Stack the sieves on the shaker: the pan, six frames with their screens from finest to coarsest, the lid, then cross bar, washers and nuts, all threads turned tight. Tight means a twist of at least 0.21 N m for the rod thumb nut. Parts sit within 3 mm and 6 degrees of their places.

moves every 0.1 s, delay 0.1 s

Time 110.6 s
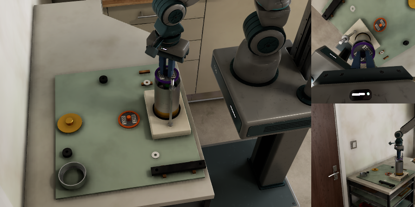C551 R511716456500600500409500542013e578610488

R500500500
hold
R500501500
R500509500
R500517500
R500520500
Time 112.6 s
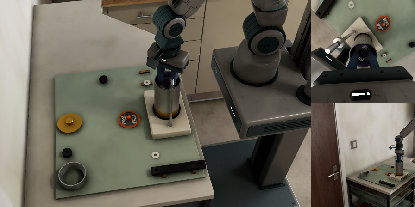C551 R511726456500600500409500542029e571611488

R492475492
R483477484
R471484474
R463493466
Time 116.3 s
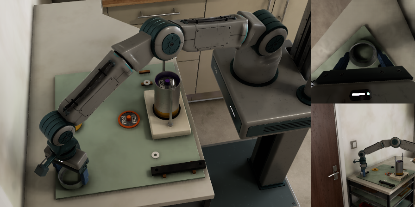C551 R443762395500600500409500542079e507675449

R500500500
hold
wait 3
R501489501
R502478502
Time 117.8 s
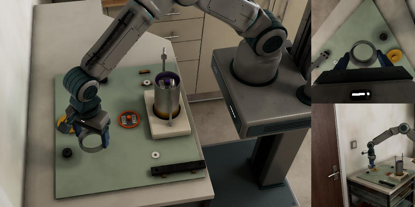C551 R462737416500600500409500542079e523637469

R534473537
R534473537
R534473537
R533474537
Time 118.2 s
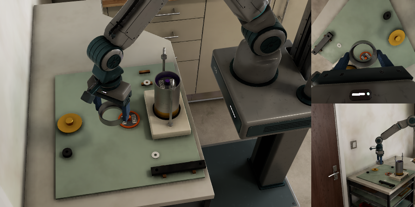C551 R474728430500600500409500542079e535626477

R534474536
R535474535
R538476533
R542481529
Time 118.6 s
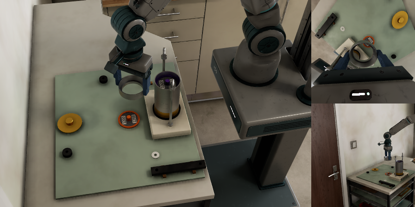C551 R490716447500600500409500542079e559613487

R546489522
R546496515
R535505508
R520510504
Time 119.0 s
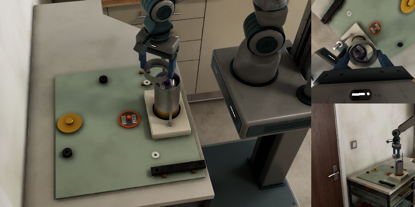C551 R508712456500600500409500542079e579610488

R508509501
hold
hold
hold
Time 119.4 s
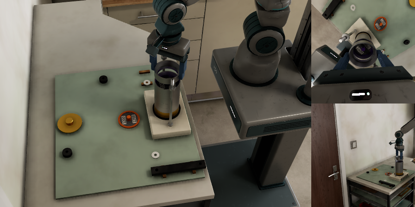C551 R512715457500600500409500542079e580610488

R500508500
R500516500
R500516500
R500510500
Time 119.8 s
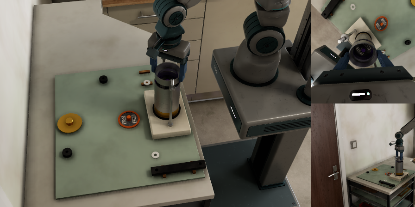C551 R511719457500600500409501542079e576610488

R500505500
hold
hold
hold
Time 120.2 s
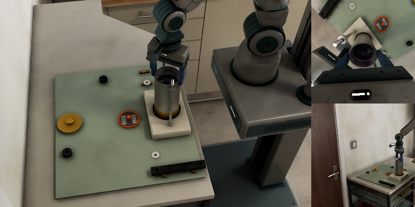C551 R511721457500600500409500542079e575610488

R500500500500500500519
hold
hold
hold
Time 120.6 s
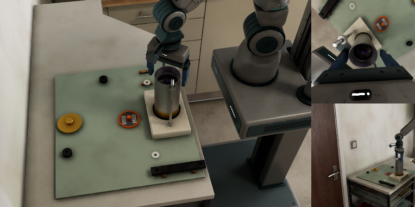C551 R511721457500600500409500542098e575610488

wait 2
R500488500
R499476500
R493467499
R483467497
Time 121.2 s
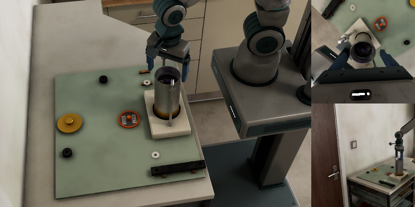C551 R510713456500600500409500542098e580610488

R467478495
R455493493501500500460
R450510492500500500460
R452524492500500500460
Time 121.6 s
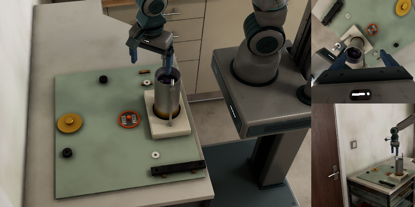C551 R496707454500600500409500542083e571611488

R461538494500500501464e446516501
R471548496500500501500
R483554498
R492556499
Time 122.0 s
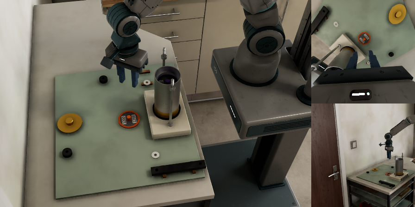C551 R481727451501600500409500542032e545619487

R498556499
R500554500
R500543500
R500530500
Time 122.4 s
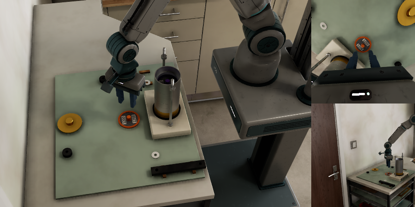C551 R480749451500600500409500542032e532627484

R501515500
hold
hold
hold
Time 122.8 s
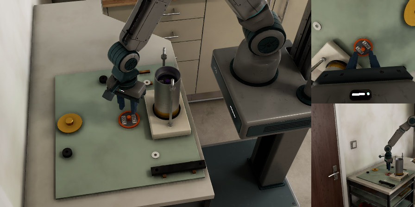C551 R481752451500600500409500542032e530628483

R500513500
R500525500
R500529500
R500523500
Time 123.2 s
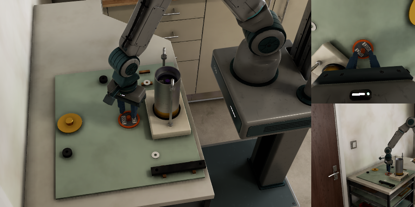C551 R480759451500600500409500542032e527631482

R500513500
R500504500
hold
R501499500500500500468
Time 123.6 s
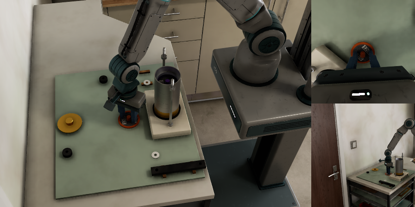C551 R480764451500600500409500542032e523634480

hold
R500500500
hold
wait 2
R500489500
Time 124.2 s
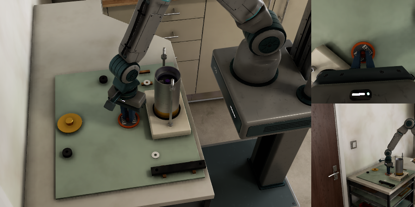C551 R481764451500600500409500542013e524634480

R500476500
R501461500
R502452501
R504446501
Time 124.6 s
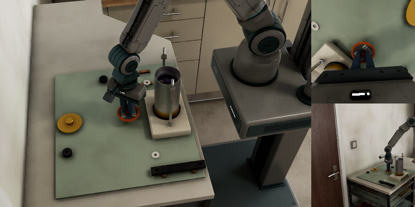C551 R481749451500600500409500542013e532627484

R505444501
R506444501
R508445501
R513447502
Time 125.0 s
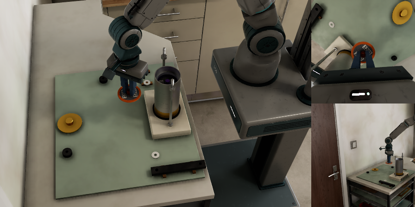C551 R483729451500600500409500542013e544620487

R519449503
R530458505
R540470507
R547486508
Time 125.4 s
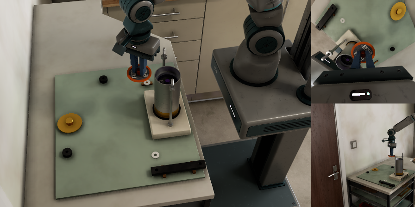C551 R493709453499600500409500542013e562613488

R547498507
R537508506
R523512504
R510509502
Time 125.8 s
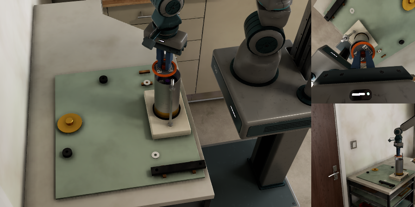C551 R511710456500600500409500542013e582609488

hold
hold
hold
R500509500
R500517500
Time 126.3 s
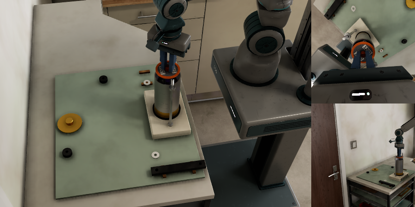C551 R511710457500600500409500542013e582609488

R500520500
R500518500
R500514500
R500509500
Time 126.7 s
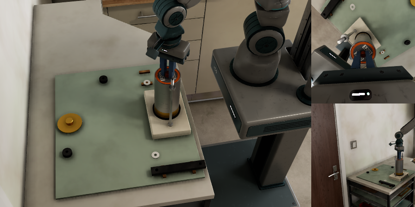C551 R511719456500600500409500542013e576610488

R500505501
hold
hold
R500500500500500500516
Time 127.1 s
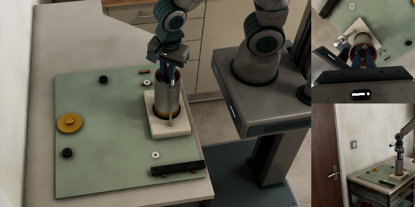C551 R511720457500600500409500542013e576610488

hold
hold
hold
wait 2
R500489500
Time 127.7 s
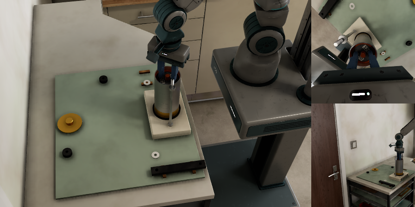C551 R511720457500600500409500542029e576610488

R498478500
R489473498
R478476496
R462489494
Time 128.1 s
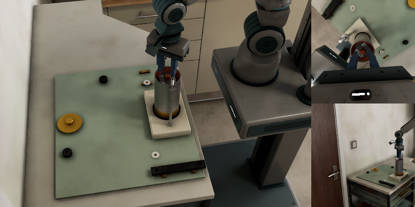C551 R510713456500600500409500542029e579610488

R452502493
R448514493
R449522494500500500513
R451528495
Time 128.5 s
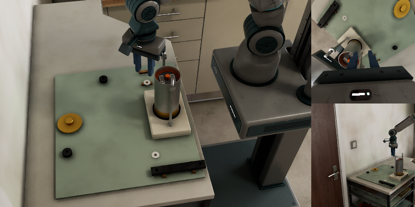C551 R489713453501600500409500542029e556614488

R452531495e446523501
R453532494
R454533495
R454533495
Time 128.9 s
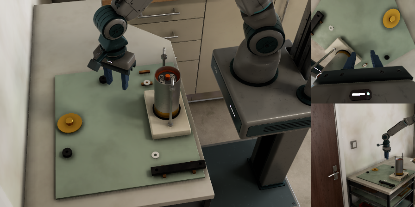C551 R469726450501600500409501542042e534625487

R454533495
R453532495
R454532495
R455532495
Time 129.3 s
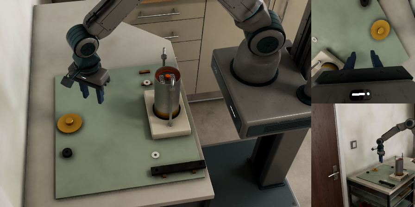C551 R453738448501600501409501542042e520637484

R458530495
R466524496
R476517497
R488508499499500501500
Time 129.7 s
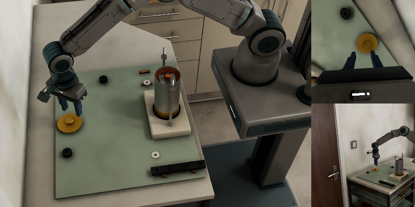C551 R436750446501600501409501542042e507653480

R496503500
hold
R500500500
R500501500
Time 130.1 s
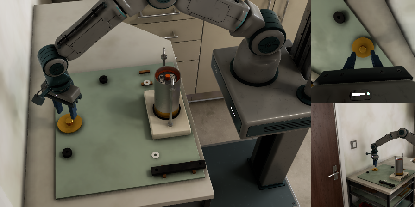C551 R432753446500600500409500542042e505657480

R500511500
R501522500
R500526500
R500521500
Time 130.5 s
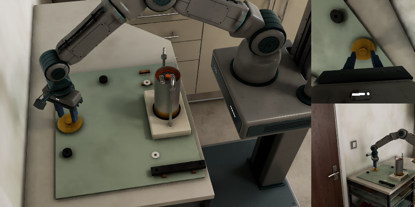C551 R432760446500600500409500542042e503660479

R500512500
hold
hold
R500499500500500500460
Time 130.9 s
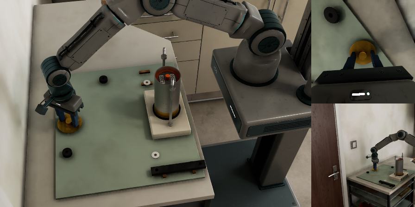C551 R432763446500600500409500542042e502662479

R500500500500500500460
R500500500500500500463
hold
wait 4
R501489500
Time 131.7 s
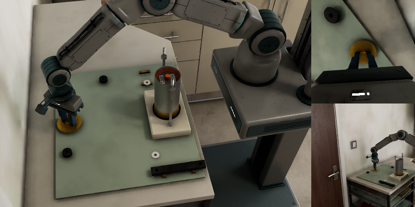C551 R432763446500600500409500542022e502662479

R503477500
R512464501
R524459503
R534458504
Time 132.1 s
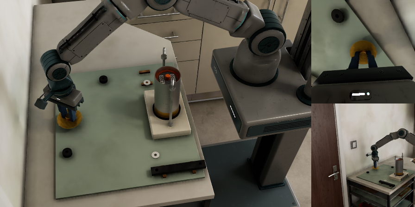C551 R434755446500600500409500542022e505656480

R540460504
R542462504
R543463504
R543463504
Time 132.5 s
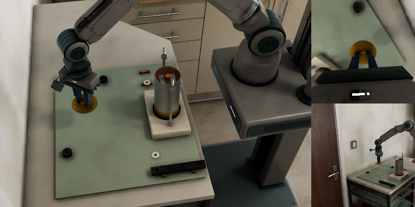C551 R450738448499600500409500542022e519638483

R543463505
R543463504
R544465504
R546468505
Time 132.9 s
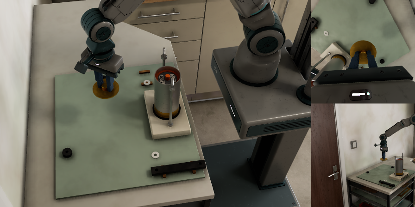C551 R470721450500600500409500542022e542620487

R548471506
R551477507
R553484508
R553491508
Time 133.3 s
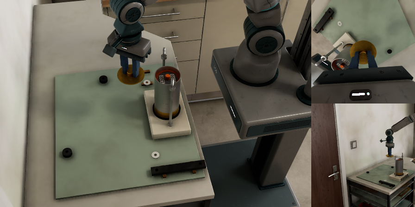C551 R490710453500600499409500542022e564612489

R551496508501500499500
R541499507
R529500505
R514500502
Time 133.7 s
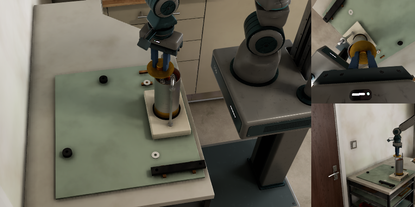C551 R508708456500600500409500542022e579610488

R504500501500500500500
R500500500
hold
R500500500
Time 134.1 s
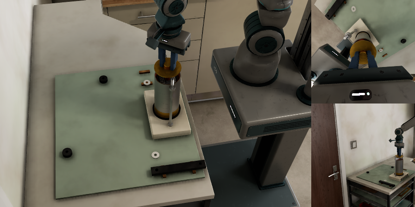C551 R511708457500600500409500542022e583609488

R500507500
R500513500
R500515500
R500512500
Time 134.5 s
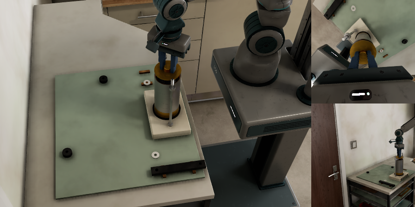C551 R511713456500600500409500542022e581609488

R500509500
R500506500
R500503500
hold
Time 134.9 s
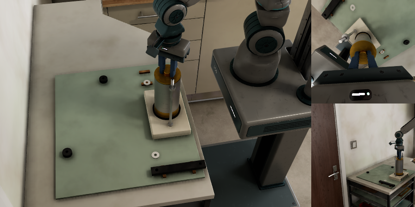C551 R511716456500600500409500542022e579610488

hold
R500500501500500500516
hold
R500500500
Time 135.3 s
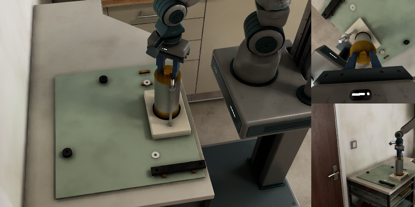C551 R511716457500600500409500542038e579610488

hold
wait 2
R500489500
R499478499
R494475494500501500500
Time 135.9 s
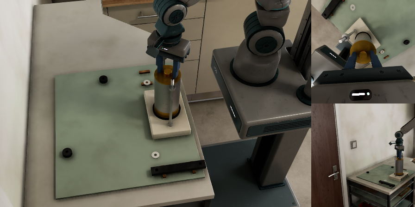C551 R511714456500600500409500542038e580610488

R487480487500504500500
R477495476500508500500
R470510469500513500500
R469522465500517500500
